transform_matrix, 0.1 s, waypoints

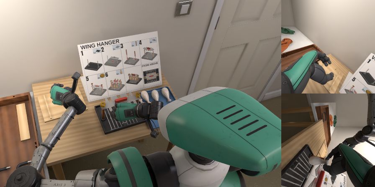R 448 86 152, 75 2 -66, -2 100 1, 7, tips 15 31 124, 15 62 126, 6 44 70, -10 41 62, -22 40 56. L 596 282 215, 66 -38 -64, -50 -87 1, 29, tips 15 -24 124, 24 -69 125, 6 -69 125, -10 -40 66, -22 -40 60. Base. Camera -262 342 1166, 59 -29 -76, -36 -93 8
right matrix: -0.664 -0.016 0.748 0.448 -0.004 1.000 0.018 0.086 -0.748 0.009 -0.663 0.152; gripper: 0.007; thumb: 0.015 0.031 0.124; index: 0.015 0.062 0.126; middle: 0.006 0.044 0.070; ring: -0.010 0.041 0.062; little: -0.022 0.040 0.056
left matrix: 0.560 -0.495 0.665 0.596 -0.313 -0.869 -0.383 0.282 0.767 0.006 -0.641 0.215; gripper: 0.029; thumb: 0.015 -0.024 0.124; index: 0.024 -0.069 0.125; middle: 0.006 -0.069 0.125; ring: -0.010 -0.040 0.066; little: -0.022 -0.040 0.060
base: 0.000 0.000 0.000

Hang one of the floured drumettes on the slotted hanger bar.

right matrix: -0.661 -0.018 0.750 0.464 -0.004 1.000 0.020 0.089 -0.750 0.010 -0.661 0.135; gripper: 0.000; thumb: 0.016 0.035 0.123; index: 0.015 0.058 0.125; middle: 0.006 0.044 0.069; ring: -0.010 0.041 0.061; little: -0.021 0.041 0.054
left matrix: 0.560 -0.495 0.665 0.596 -0.313 -0.869 -0.384 0.281 0.767 0.006 -0.641 0.215; index: 0.024 -0.068 0.125; middle: 0.007 -0.068 0.125; ring: -0.010 -0.041 0.064; little: -0.021 -0.040 0.060
